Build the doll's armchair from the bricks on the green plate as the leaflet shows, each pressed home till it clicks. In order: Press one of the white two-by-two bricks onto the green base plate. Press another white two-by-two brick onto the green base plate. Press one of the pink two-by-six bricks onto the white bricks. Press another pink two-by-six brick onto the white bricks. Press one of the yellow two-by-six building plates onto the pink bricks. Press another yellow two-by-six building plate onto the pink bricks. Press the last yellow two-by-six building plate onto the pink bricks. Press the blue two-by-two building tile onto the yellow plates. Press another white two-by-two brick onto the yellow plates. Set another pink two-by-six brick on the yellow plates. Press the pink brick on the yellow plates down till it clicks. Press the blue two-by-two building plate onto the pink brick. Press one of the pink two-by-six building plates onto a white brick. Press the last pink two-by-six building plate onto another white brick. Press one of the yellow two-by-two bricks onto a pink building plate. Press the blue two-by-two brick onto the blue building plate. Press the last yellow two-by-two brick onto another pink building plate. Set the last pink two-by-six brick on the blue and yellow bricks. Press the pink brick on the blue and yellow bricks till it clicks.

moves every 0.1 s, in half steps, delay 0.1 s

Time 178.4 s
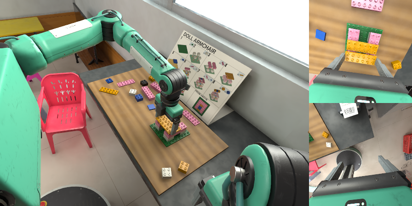C543 R533600267500600500540500408110e510569181 L521648370500600500556500417095e459578437

L500504502
L500500502
L500500500
L500500498
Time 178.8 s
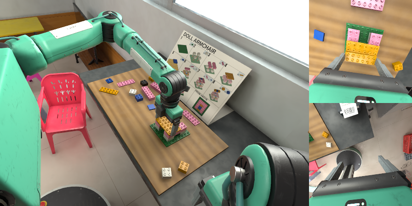C543 R533600267500600500540500408110e510569181 L521650370500600500556500417095e459579437

L498500502
L494500504
L494500502
L496500498
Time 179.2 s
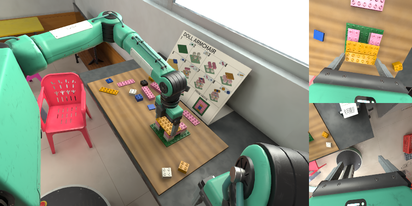C543 R534600267500600500540500408110e510569181 L521650370500600500556500417095e459579438

hold
L496502500
L496510500
L496518500
